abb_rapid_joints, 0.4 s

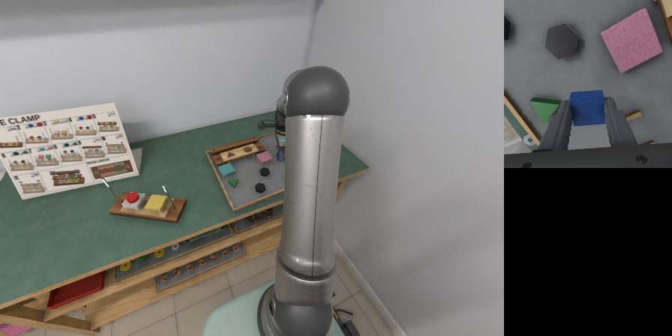R joints 24 29 -2 96 1 55 -97, 520 -232 844, 0 0 -100, 94 -34 0, 33. Torso joints 380. Base. Camera 7 118 1393, 64 -28 -72, -39 -92 0
MoveAbsJ [24.0,29.1,-2.3,96.0,1.1,55.1,-96.6], vmax, fine, tool0;
g_MoveTo 32.9;
Set_torso [379.6];
Set_base [0.0,0.0,0.0];

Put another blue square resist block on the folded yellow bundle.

MoveAbsJ [23.2,28.1,-1.9,97.0,0.8,55.1,-96.2], vmax, fine, tool0;
g_MoveTo 23.5;
Set_base [0.0,0.2,0.0];
